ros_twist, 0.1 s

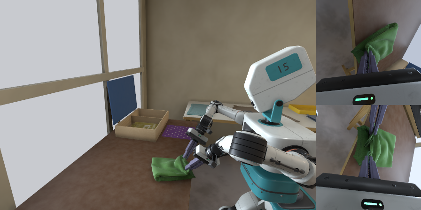R 448 -109 52, 47 45 -76, 81 10 57, 3. L 437 2 52, 57 -32 -76, 82 10 57, 4. Base. Camera 508 819 631, 11 -96 -27, -99 -12 0

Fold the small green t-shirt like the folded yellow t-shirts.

right_twist: {linear: {x: -0.025, y: -0.005, z: -0.035}, angular: {x: 0.00, y: 0.00, z: 0.00}}
right_gripper: {position: 0.001}
left_twist: {linear: {x: -0.009, y: 0.000, z: -0.033}, angular: {x: 0.00, y: 0.00, z: 0.00}}
left_gripper: {position: 0.002}
cmd_vel: {linear: {x: 0.000, y: 0.000}, angular: {z: 0.00}}
